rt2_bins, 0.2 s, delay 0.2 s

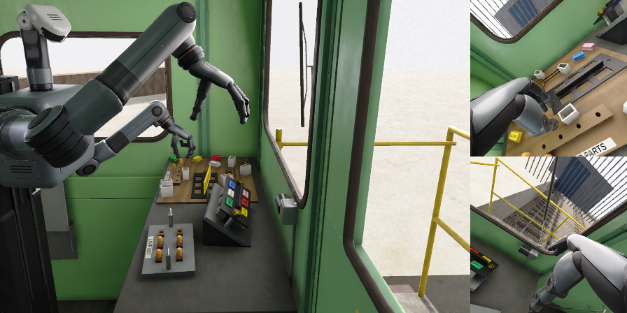R 562 -152 429, 0 0 -100, 100 0 0, 96, tips 17 -13 122, 29 106 123, 6 107 125, -18 107 121. L 342 521 107, 0 -1 -100, -99 -13 0, 23, tips 17 -27 124, 25 -66 125, 6 -67 125, -13 -40 67. Base. Camera 655 -1095 639, -5 95 -31, 100 6 1

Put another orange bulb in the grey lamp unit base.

0 128 128 128 128 128 128 0 128 128 128 128 128 128 128 128 128 128 128 128 112 149 119 129 127 134 193 128 128 128 128 128 128 128 128 128 128 128 128 128 128 128
